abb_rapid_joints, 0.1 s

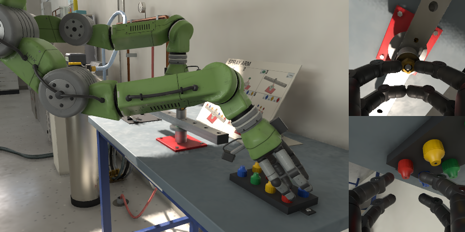R joints 32 5 29 65 150 72 85, 576 -547 54, 45 -45 -77, 71 71 0, 35, tips 18 -25 146, 18 25 146, -18 26 147, -18 -26 147. L joints -28 27 50 20 139 120 -168, 574 -62 115, 0 0 -100, -91 -42 0, 14, tips 19 16 131, 18 -14 130, -18 -8 128, -18 7 128. Torso joints 751. Base. Camera 86 -923 328, 47 85 -23, 88 -48 1
T_ROB_R: MoveAbsJ [31.6,5.1,29.5,65.4,150.4,71.8,85.0], vmax, fine, tool0;
T_ROB_R: g_MoveTo 34.6;
T_ROB_R: Set_thumb [18.5,-25.3,146.4];
T_ROB_R: Set_index [18.4,25.3,146.5];
T_ROB_R: Set_middle [-18.4,25.6,146.7];
T_ROB_R: Set_ring [-18.4,-25.5,146.8];
T_ROB_L: MoveAbsJ [-27.7,27.1,50.4,19.7,139.2,119.9,-168.4], vmax, fine, tool0;
T_ROB_L: g_MoveTo 13.6;
T_ROB_L: Set_thumb [18.6,15.7,131.1];
T_ROB_L: Set_index [18.4,-13.8,130.5];
T_ROB_L: Set_middle [-18.4,-7.7,127.7];
T_ROB_L: Set_ring [-18.4,7.3,128.0];
Set_torso [751.1];
Set_base [0.0,0.0,0.0];

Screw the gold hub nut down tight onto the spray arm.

T_ROB_R: MoveAbsJ [31.6,5.1,29.5,65.3,150.4,71.8,85.1], vmax, fine, tool0;
T_ROB_R: Set_thumb [18.4,-25.5,146.5];
T_ROB_R: Set_index [18.4,25.1,146.7];
T_ROB_R: Set_middle [-18.4,25.8,146.7];
T_ROB_R: Set_ring [-18.4,-25.8,146.9];
T_ROB_L: MoveAbsJ [-28.2,26.5,49.0,22.7,138.1,121.8,-152.6], vmax, fine, tool0;
T_ROB_L: g_MoveTo 15.6;
T_ROB_L: Set_thumb [18.6,17.3,131.1];
T_ROB_L: Set_index [18.4,-14.6,130.4];
T_ROB_L: Set_middle [-18.4,-9.2,127.2];
T_ROB_L: Set_ring [-18.4,8.8,127.4];
Set_base [0.2,0.1,0.0];
